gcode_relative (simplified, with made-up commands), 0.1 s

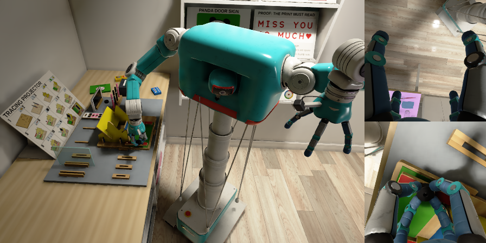R 315 -291 55, 0 0 -100, 31 -95 0, 22, tips 0 -17 122, 17 0 123, 0 18 122, -17 0 123. L 265 391 464, 0 0 -100, 0 -100 0, 126, tips 0 73 123, 73 0 123, 0 -73 123, -73 0 123. Base. Camera 829 377 862, -61 -47 -63, -62 78 2

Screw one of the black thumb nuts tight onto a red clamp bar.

T1 G91 G1 X0.0 Y0.0 Z0.0 A-0.1 B-0.1 C-5.2 S6.9
